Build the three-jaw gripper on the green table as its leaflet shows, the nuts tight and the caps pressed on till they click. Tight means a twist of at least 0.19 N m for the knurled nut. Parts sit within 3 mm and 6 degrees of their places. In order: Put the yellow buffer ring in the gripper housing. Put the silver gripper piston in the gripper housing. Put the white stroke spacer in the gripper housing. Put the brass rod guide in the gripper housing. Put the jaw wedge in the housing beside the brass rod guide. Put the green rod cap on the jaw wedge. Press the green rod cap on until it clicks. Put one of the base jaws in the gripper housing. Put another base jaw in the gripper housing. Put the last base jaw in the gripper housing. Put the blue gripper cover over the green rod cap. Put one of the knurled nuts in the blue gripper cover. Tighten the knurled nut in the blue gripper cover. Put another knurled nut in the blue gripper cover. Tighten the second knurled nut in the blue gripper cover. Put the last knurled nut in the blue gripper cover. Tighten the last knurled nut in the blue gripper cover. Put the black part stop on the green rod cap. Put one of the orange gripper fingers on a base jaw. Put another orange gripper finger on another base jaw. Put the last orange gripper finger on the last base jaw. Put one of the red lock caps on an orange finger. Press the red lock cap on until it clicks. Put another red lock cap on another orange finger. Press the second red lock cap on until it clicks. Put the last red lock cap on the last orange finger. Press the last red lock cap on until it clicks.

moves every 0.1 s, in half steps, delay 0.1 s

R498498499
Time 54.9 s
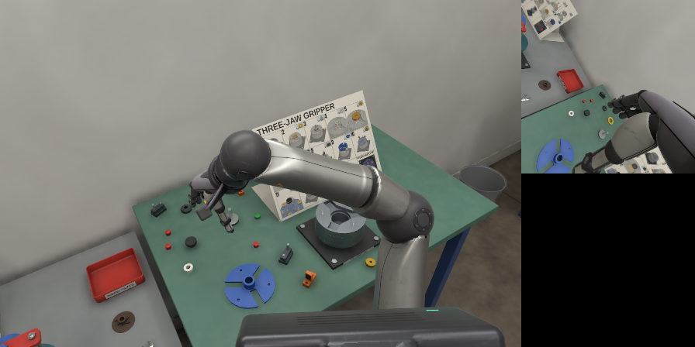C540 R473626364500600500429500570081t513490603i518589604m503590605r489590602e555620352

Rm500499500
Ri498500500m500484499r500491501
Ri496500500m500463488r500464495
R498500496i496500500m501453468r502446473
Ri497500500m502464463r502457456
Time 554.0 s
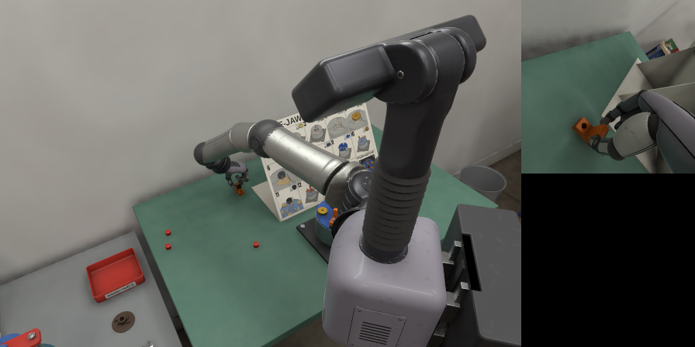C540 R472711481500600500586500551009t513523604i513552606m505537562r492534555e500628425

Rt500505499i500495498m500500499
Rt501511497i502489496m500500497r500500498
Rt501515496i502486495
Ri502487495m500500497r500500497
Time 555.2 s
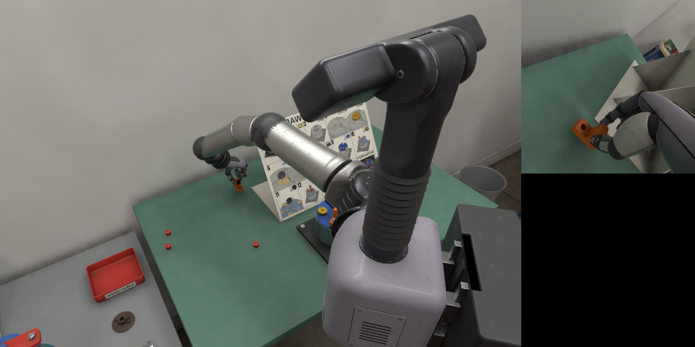C540 R472705481500600500586500551006t513525604i513551605m505537555r492534549e502623426

Rm500501498r500501498
hold
hold
R499480486
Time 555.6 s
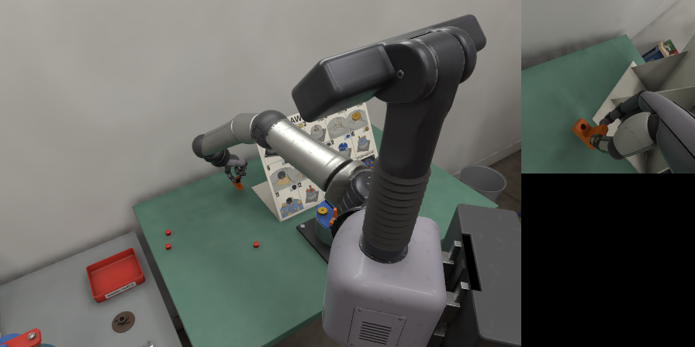C540 R472704481500600500586500551007t513525604i513551605m505538553r492535547e502623426

R497464469500498500500r499501500
R492442441500494500500
R487430416500490500500
R484424401500488500500
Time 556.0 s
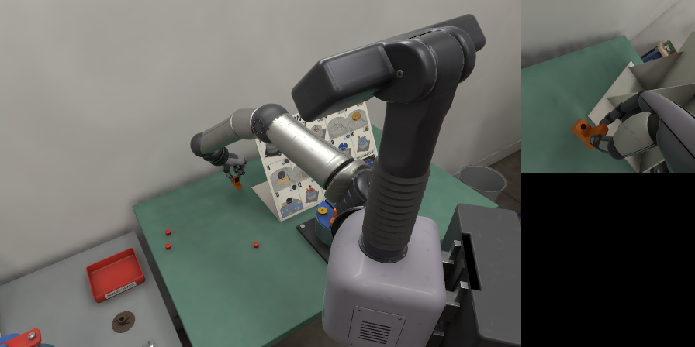C540 R471699476500600500585500553007t513525604i513551605m505538553r491536547e503612424

R484422392500488500500e515406463
R485424391500488500500e517416462
R483426389498488499500e516424459
R482426388498488499500e513432456
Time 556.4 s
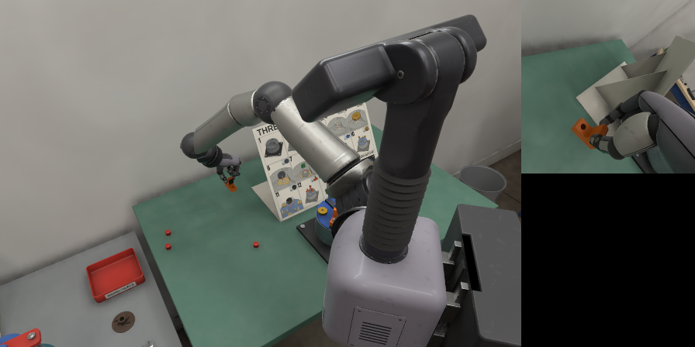C540 R468686458499600500581500559007t513525604i513551605m505538553r491536547e506597417

R482428388498488499500e513438453
R484434395500490500500e512446455
R486444405500490500500e509456458
R489462423e503470469
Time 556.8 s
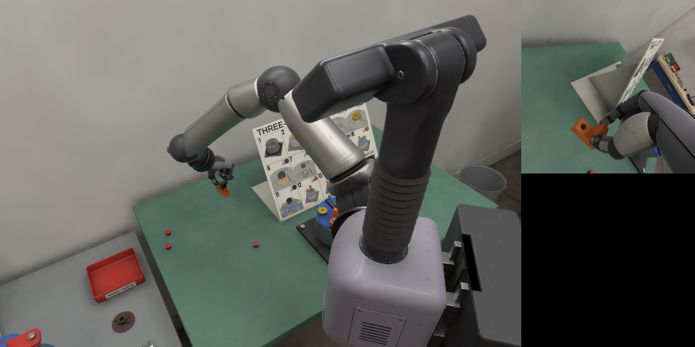C540 R465675441500600500577500564007t513525604i513551605m505538553r491536547e508587410

R491480443498494499500
R496492465
hold
hold
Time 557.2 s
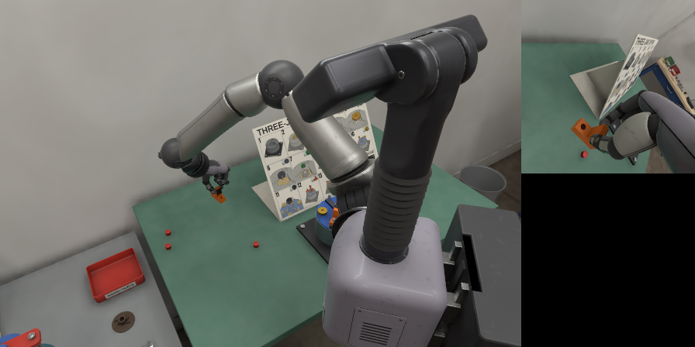C540 R464672432500600500575500567007t513525604i513551605m505538553r491536547e508585407

hold
hold
B500501497
B500503487
B501507473
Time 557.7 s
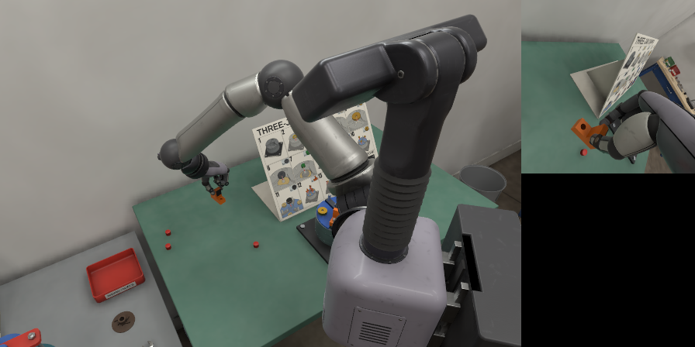C540 R465672432500600500575500566007t513525604i513551605m505538553r491536547e509585407

B501511458
B502514446
B502517437
B502518431
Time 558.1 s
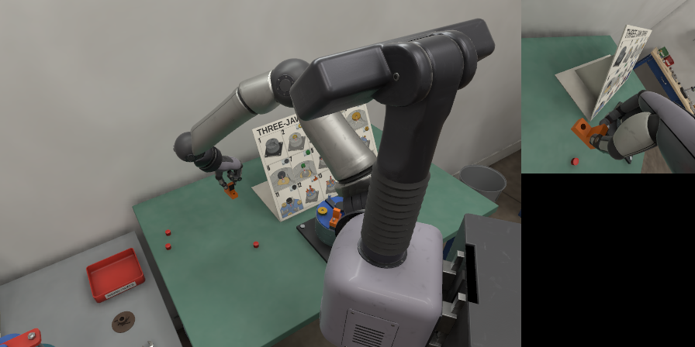C540 R477672438500600500583500555007t513525604i513551605m505538553r491536547e518585407

B503519427
B503519426
B503519428
B502517434
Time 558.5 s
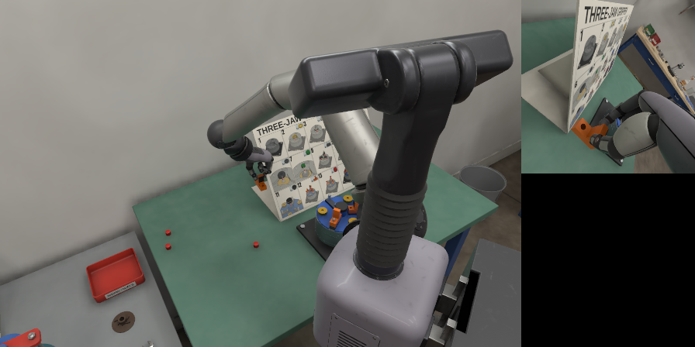C540 R499672445500600500593500536007t513525604i513551605m505538553r491536547e533585406

B502515443
B501512454
B501509467
B501505481
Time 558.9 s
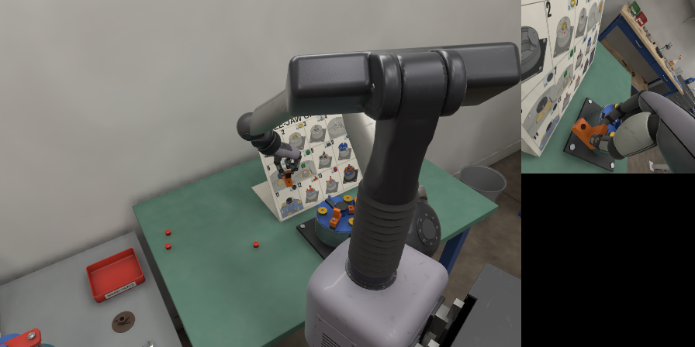C540 R515672447500600500598500521007t513525604i513551605m505538553r491536547e542585403

hold
hold
hold
hold
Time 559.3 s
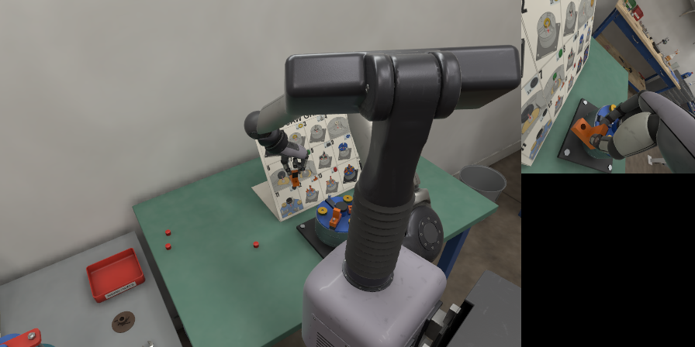C540 R517672447500600500598500519007t513525604i513551605m505538553r491536547e542585403

hold
R514492493500494500500
R535486490500488500500
R567488483500478500500
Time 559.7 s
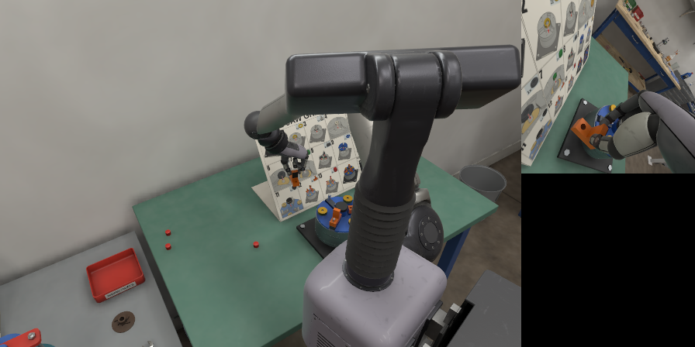C540 R518671447500600500598500520007t513525604i513551605m505538553r491536547e544584402

R591492472501470498500e580460473
R605498462501464498500
R605502455500464500500
R587516458500470500500
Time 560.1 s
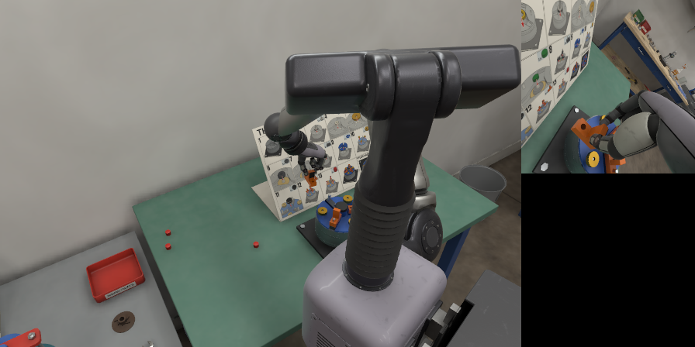C540 R533670443500600500593500536007t513525604i513551605m505538553r491536547e558577397

R565534463500478500500e547490485
R538542477500486500500
R517542489
R504528495
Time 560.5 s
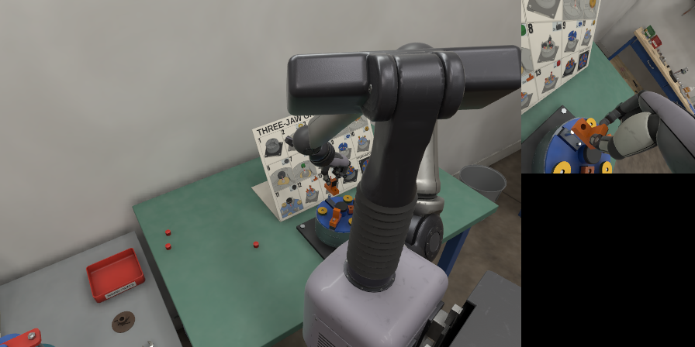C540 R544675438500600500588500548007t513525604i513551605m505538553r491536547e563576396

R500516497
hold
hold
hold
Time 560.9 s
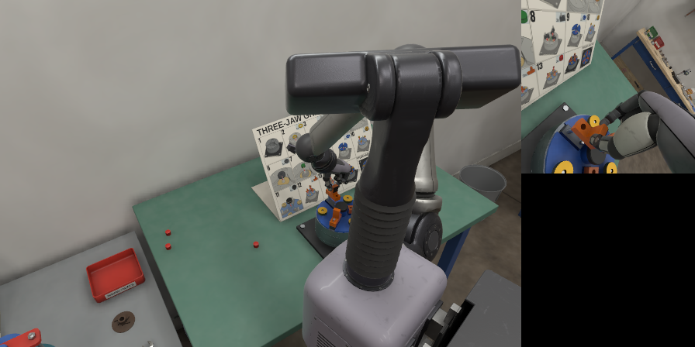C540 R544679438500600500588500548007t513525604i513551605m505538553r491536547e562577397

hold
R499500502498500499500
R499502502497498500500
R497504500t501514496
R497506500
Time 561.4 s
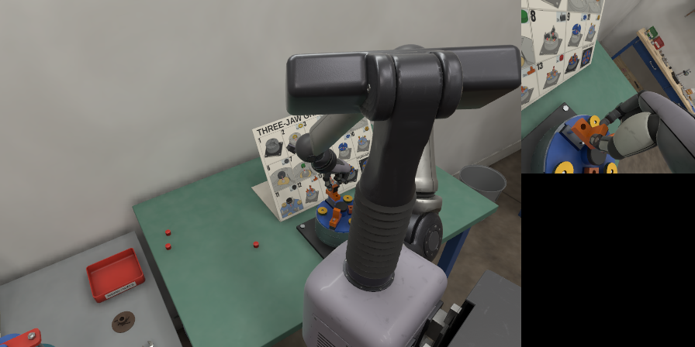C540 R544679438500600499587501549007t513525604i513551605m505538553r491536547e562577397

R498506499
R498504499
R498504499
R498506499
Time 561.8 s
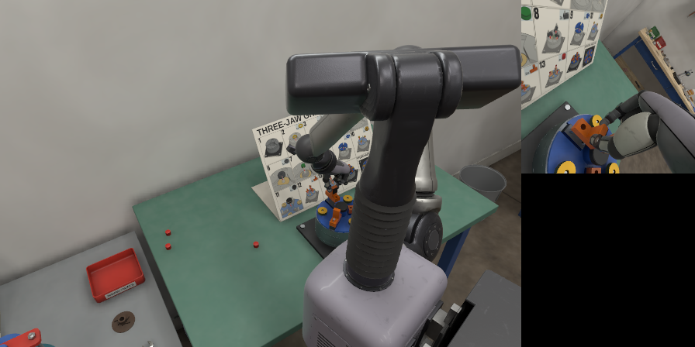C540 R544680438500600499587501549007t513525604i513550605m505538553r491536547e561578398

R498508499
R498510499
R500510497
R500508497
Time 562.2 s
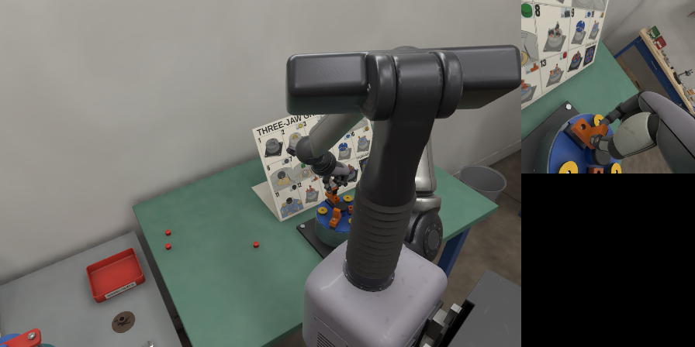C540 R544682438500600499587501549007t513525604i513550605m505538553r491536547e560578399

R500506497
R498504499
R498504499
R498504499
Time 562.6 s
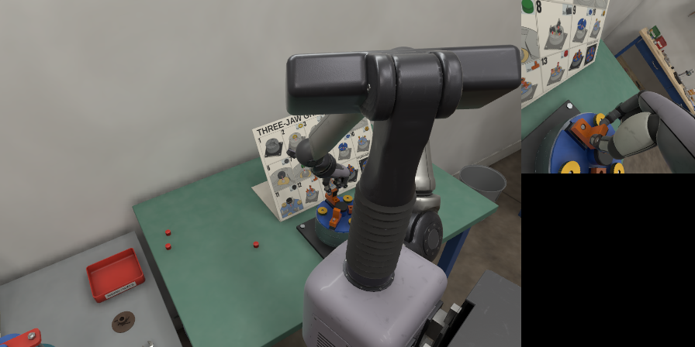C540 R544683438500600499587501549007t513525604i513550605m505538553r491536547e560579400

R500506497
R500506497
R500508497
R498508499e502508510
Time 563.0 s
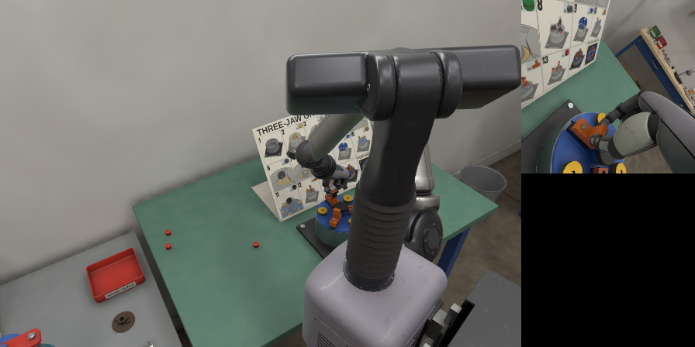C540 R544684438500600499587501549007t513525604i513550605m505538553r491536547e559580400

R498506499
hold
hold
hold
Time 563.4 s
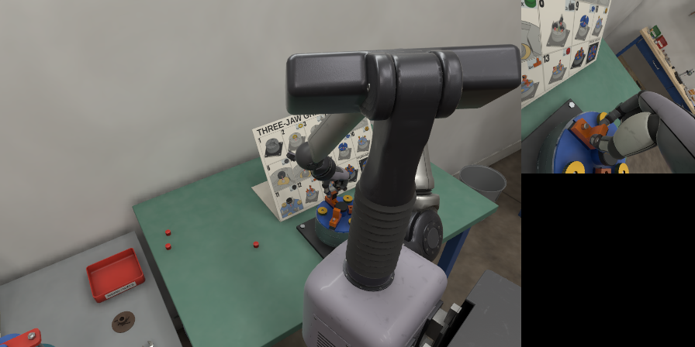C540 R544685438500600499587501549007t512525604i513550605m505538553r491536547e559580401

Rt500507498i501493498
Rt499500500i500499500
Rt500498500i500501500
Rt500497500i500503500
Rt501497500i500504500
Rt501494500i500508500m500500502r500499502
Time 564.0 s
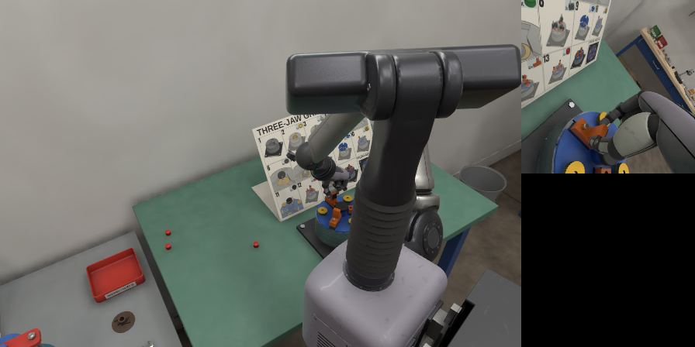C540 R544685438500600499587501549011t512522604i513553605m505538553r491536547e559580401

Rt500496500m500499505r500499504
Rm500499504r501498505
Rm500499506r501499505
Rr500499504
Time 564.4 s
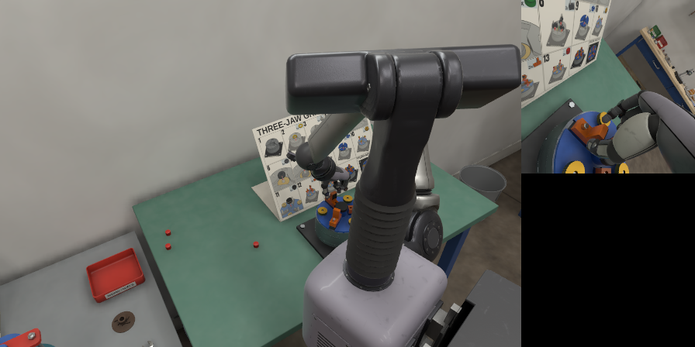C540 R544685438500600499587501549018t513518604i513560605m505537557r492534552e559580401

R498494499m500500504r500500503
R498488499
R498480499
R500470497m500500501
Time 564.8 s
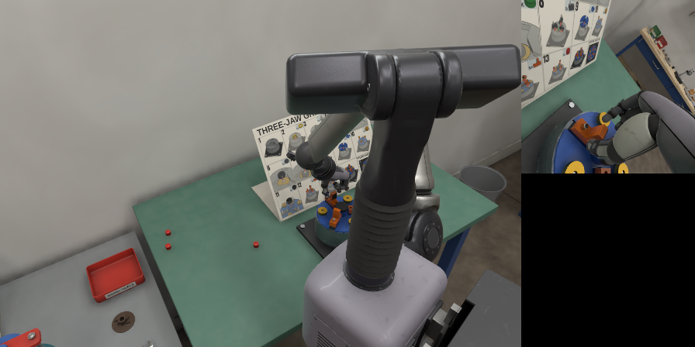C540 R544684438499600499587501549018t512518604i513561605m505537561r492534555e560580400

R500464497503500500500
R500464497
R500472497
R500482497501500498500
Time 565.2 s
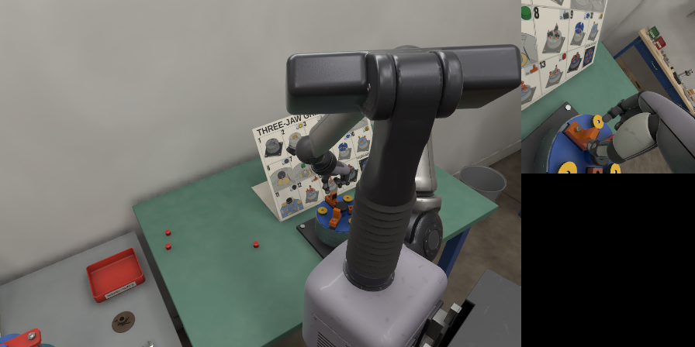C540 R544679438499600500587501549018t512518604i513561605m505537562r492534555e562577397

hold
R498496499
hold
hold
hold
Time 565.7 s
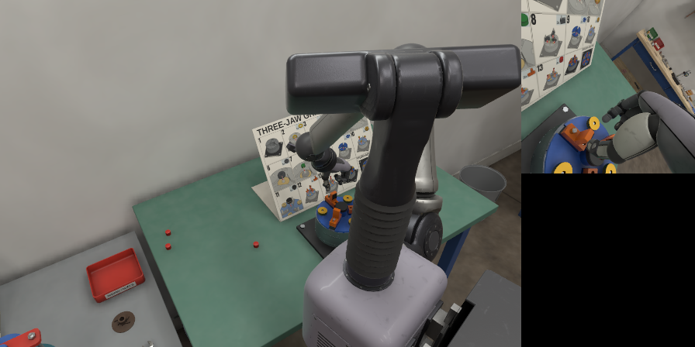C540 R544678438500600500587500549018t512518604i513561605m505537562r492534555e562576396

R479496500500494500500
R454494505502486501500i500499500e485504506
R419498510503474503500t500505499i500495499e466510513
R390504512503464503500t500501500i499500500e447516516
R373510514503458503500t500505499i500495499e433520517
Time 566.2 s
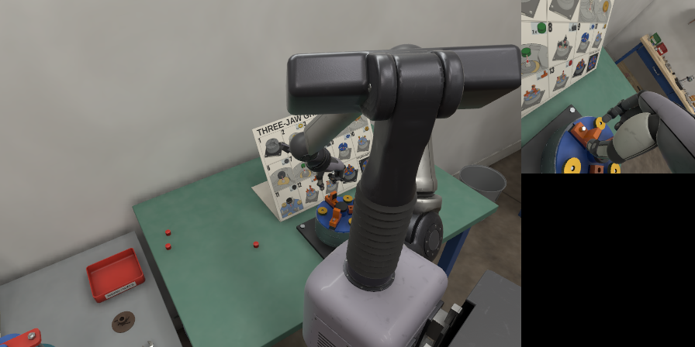C540 R536677439499600501582500557015t512520604i513558605m505537562r492534555e557578398

R367514516505456504500t500499500i500501500e429524516
R367516516503454505500e429526516
R367516516503452505500t500498501e432528513
R367516516503450505500e434530513
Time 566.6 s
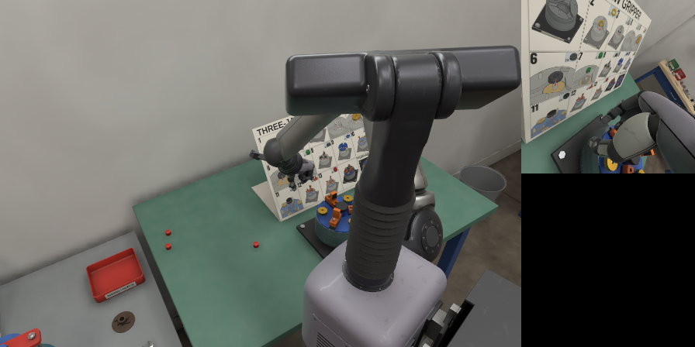C540 R514680442497600502566500576015t512520604i513559605m505537562r492534555e545582400

R365516515503448505500e439534511
R365514515505446507500e443534509
R365514515504444508500e448536509
R368510514504442508500e454536511
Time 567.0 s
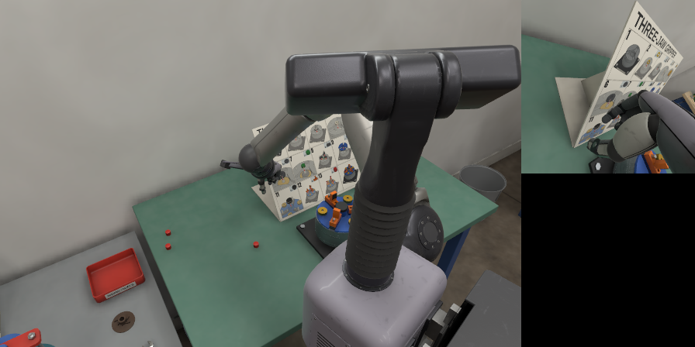C540 R492683445494600503541500591016t512519605i513559605m505537562r492534555e535587402

R369508516501438508500
R375504512501436508500
R379504511501434508500
R386504506502434510500
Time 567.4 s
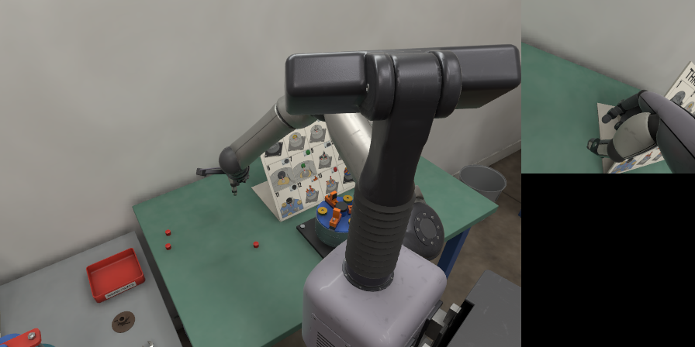C540 R470684447489599500507501600016t512519605i513559605m505537562r492534555e528594404

R389506501502434510500
R391514492499434510500
R389524486498436512500
R387538479497440510500e469584521
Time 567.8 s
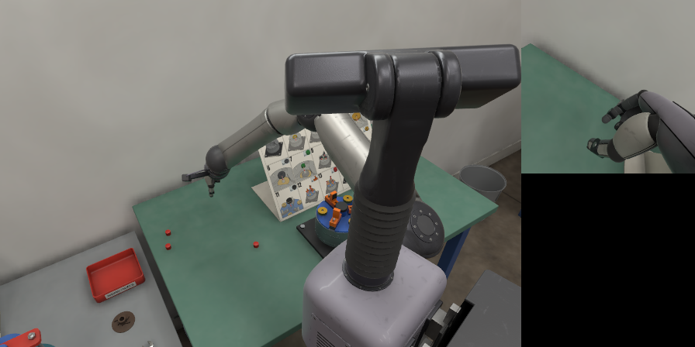C540 R451686447486599495469501595016t512519605i513559605m505537562r492534555e524602407

R385548472497444510500e465600517
R389560467497450510500
R395570464497458510500
R409574465495466509500
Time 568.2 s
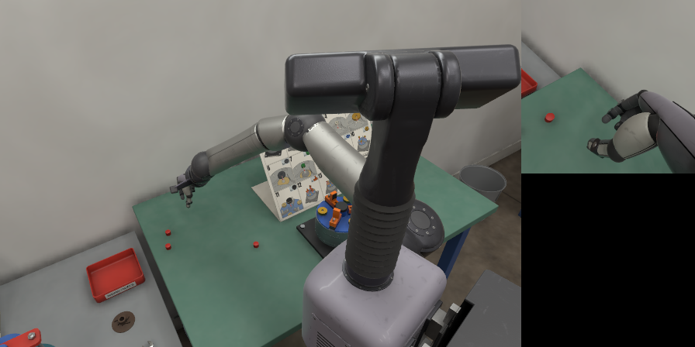C540 R433695442484598487441501581016t512519605i513559605m505537562r492534555e517620409

R425574471496474507500
R450566479498482506500
R470556486499490504500
R486534491
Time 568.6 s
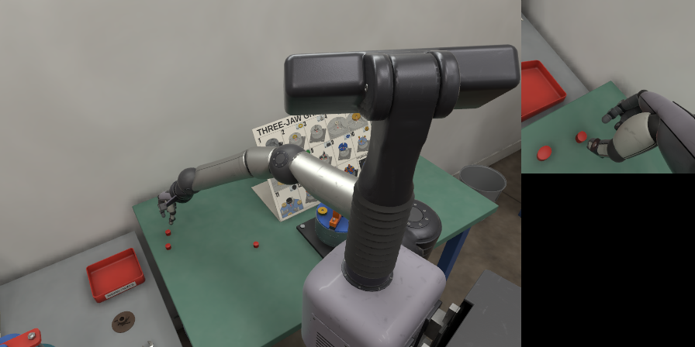C540 R421707437482597482430501572016t512519605i513559605m505537562r492534555e510637404

R495518496499498502500
hold
hold
hold
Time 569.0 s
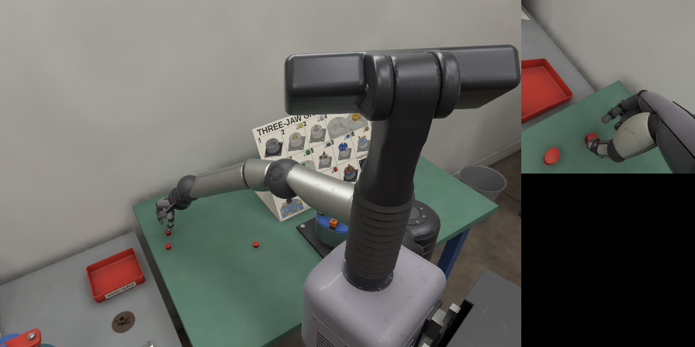C540 R419710436482597481429500570016t512519605i513559605m505537562r492534555e509641403

hold
R503508497
R503520497503500500500
R503528497
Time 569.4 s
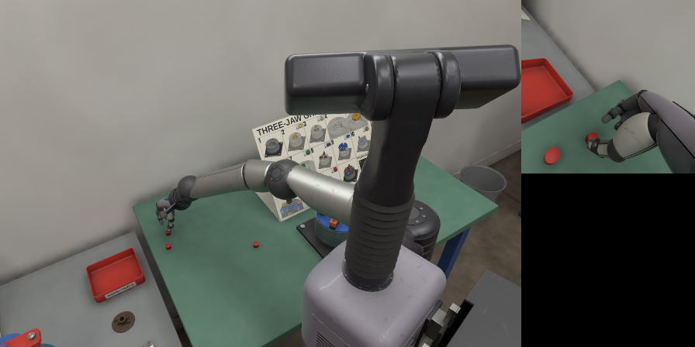C540 R420712436482597481429500570016t512519605i513559605m505537562r492534555e509641402

R501528496
R501524496
R501522496
R500516497
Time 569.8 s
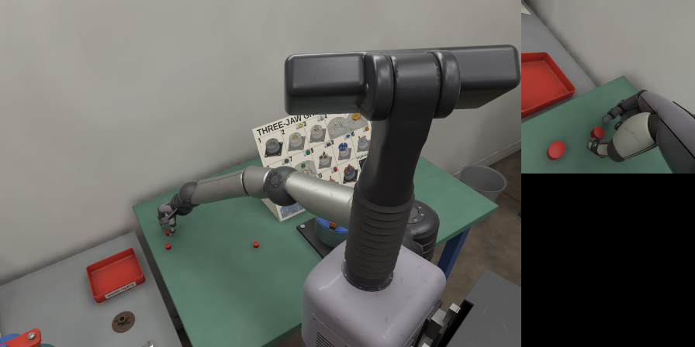C540 R420716436482597482429500570016t512519605i513559605m505537562r492534555e508645401

hold
R500504500
hold
hold
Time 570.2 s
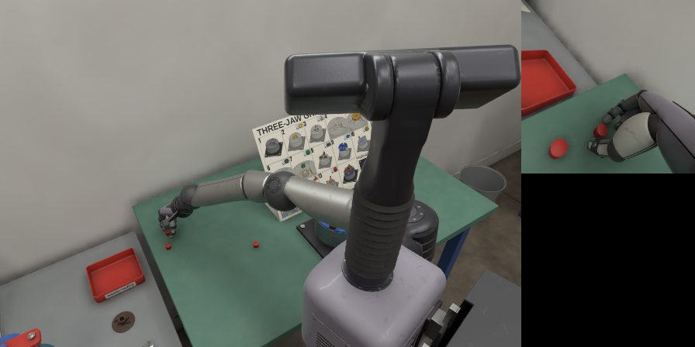C540 R420718436482597482429500570016t512519605i513559605m505537562r492534555e508647400

Rt500505500i499498501
Rt500506500i499497501
Rt500506500i500496500
Rt500505500i501493500
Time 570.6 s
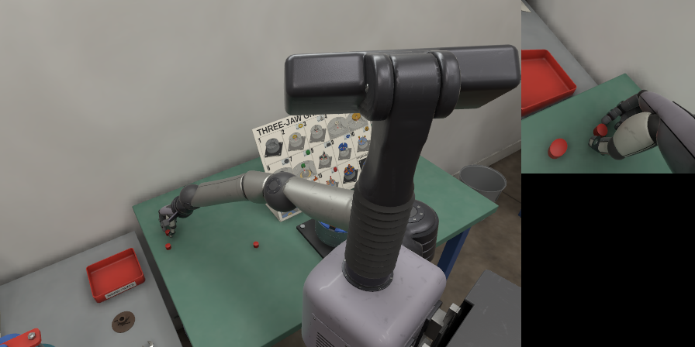C540 R420718436482597482429500570010t513524605i512557606m505537562r492534555e508647400

Rt500505500i501493500
R500498497t500505500i500494500
Rt500501499i500497499
Rt501506498i501493498m500500499r500500499
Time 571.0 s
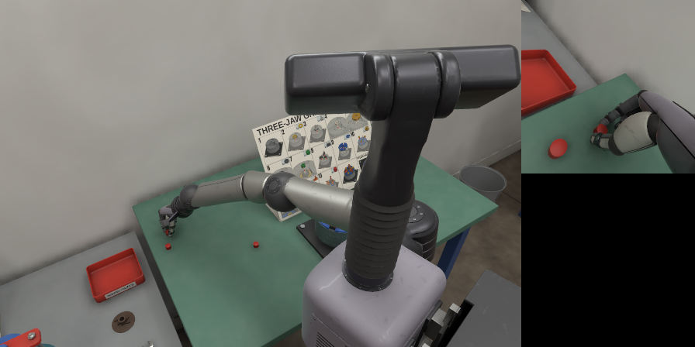C540 R420718436482597482429500570005t513527605i513552606m505537562r492534555e508647399

Rt501511496i502488496m500500497r500500497
Rt501514495i502487495
Rt501511496i502490496m500500497
R501492498t501507498i501494498m500500497r500500498
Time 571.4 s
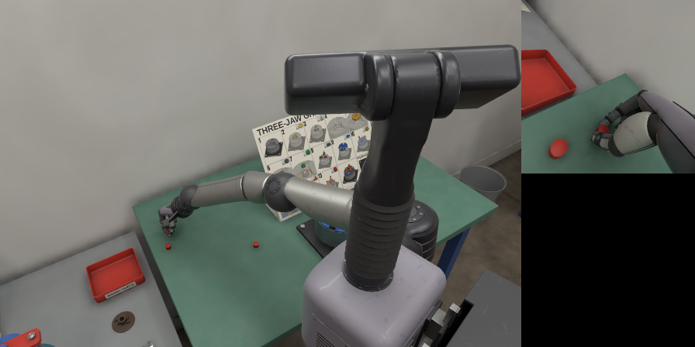C540 R420718436482597482429500570002t513529604i513550605m505537559r492534553e508647399

R501486498t501505499i501495499r500500498
R501476498m500500497r500500498
R503468497t500505499r500501498
R501464498
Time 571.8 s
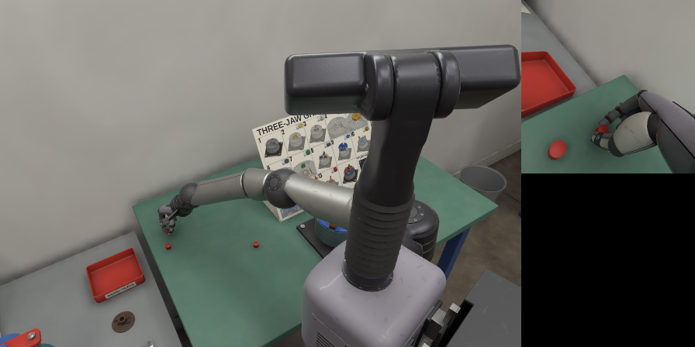C540 R420715436482597482429500570003t513528604i514551606m505537556r492534550e508644401

R500468497
R500478497
hold
hold
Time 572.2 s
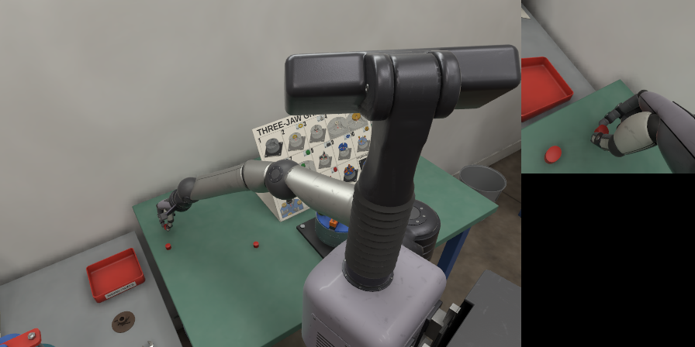C540 R420711436482597482429500570003t512528604i514551606m505537555r492535549e509640403

hold
hold
hold
R501496498
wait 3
R508476496500508500500
R516454493500516500500t501506498e514428517
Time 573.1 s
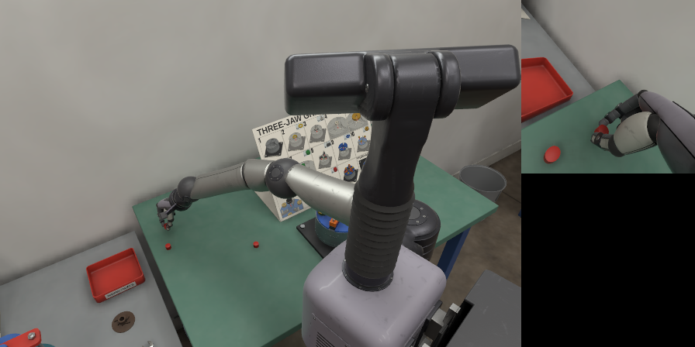C540 R420711436482597482429500571003t512528604i514551606m505537555r492535549e509639403

R537434490500534500500e509374505
R560426488500548500500e501348483
R577426492500560500500t501506499i500493498e498342459
R589428496498568499500t502508498i501492497r500501499
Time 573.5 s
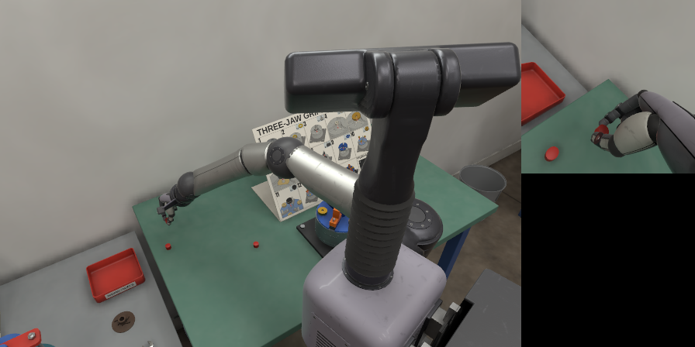C540 R425701435479597486443500582003t513528604i514551606m505537555r492535549e510617402

R592432499498570499500t501509498i501491497m500500499
R593436498500570500500t501511497i501490497m500500498r500501498
R595438496501570498500t501512496i502489496
R596440497501570498500t501513496i502488496m500501498
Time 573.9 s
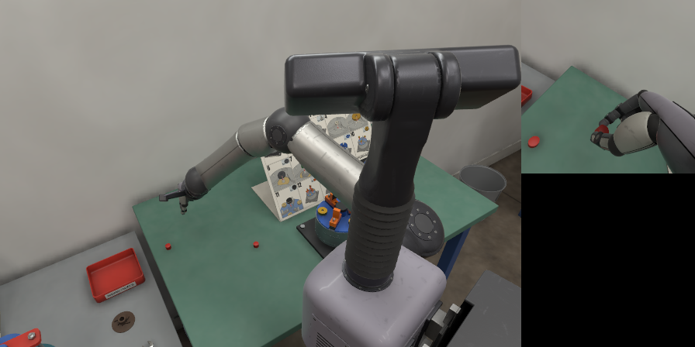C540 R440690435474596494479500598002t513529604i513550605m505537554r492536548e512598393

R599442497501568498500t501512496
R603446498501568498500e533440473
R607448501498568499500
R609448500498570499500
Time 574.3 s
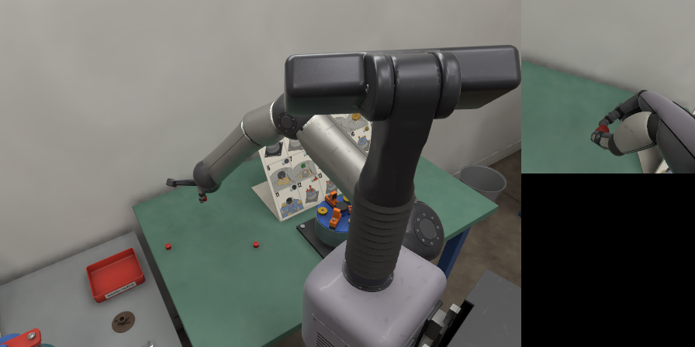C540 R457680436474596505518500598002t513529604i513550605m505538553r492536547e517587388

R614450501498570499500
R617452501500568497500
R621456502498568499500e547462490
R621460502498568499500e549466494
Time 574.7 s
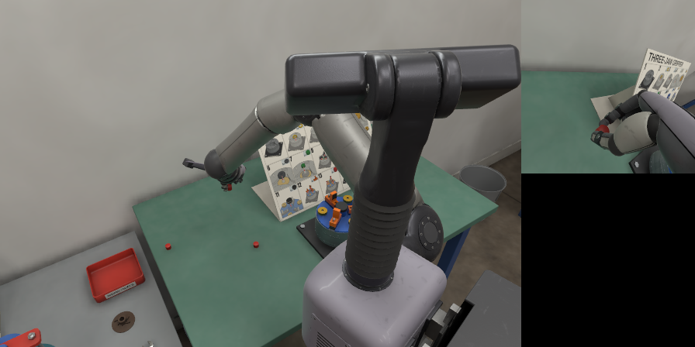C540 R476672437478596515555500584002t513529604i513550605m505538553r492536547e524580385

R622464501498570499500e548470496
R622468498498570499500e545474496
R620472494498568499500e542476493
R618478490498568499500e541480495
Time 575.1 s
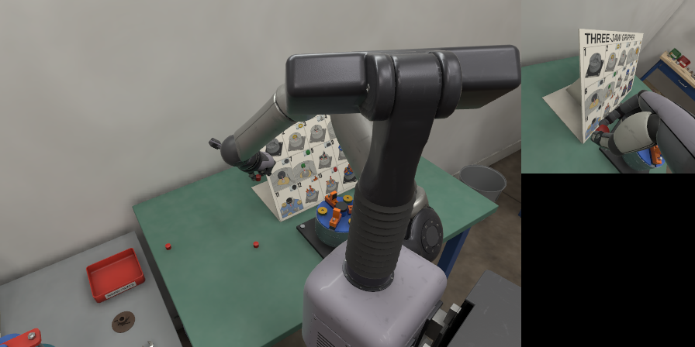C540 R497666439485596522583500556002t513529604i513550605m505538553r492536547e532575384

R615486481498568499500e535484496
R610494475500568497500e522486490
R603502464500568497500e501488477
R596508458500568497500e481490466
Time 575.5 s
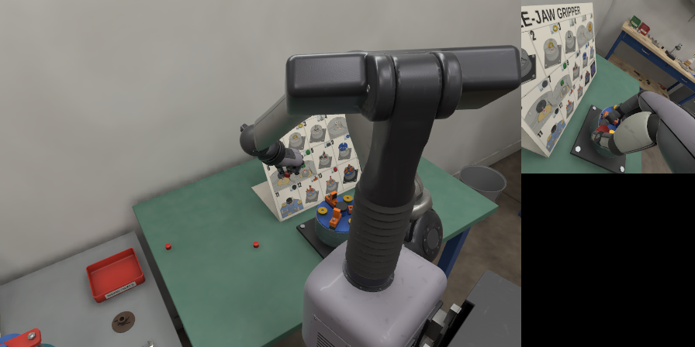C540 R516664436494596526598500521002t513529604i513550605m505538553r492536547e537572382

R589516447498568499500e467496462
R583526442500568500500e460502464
R577538434500568500500e449512468
R572550430500568500500e438522474
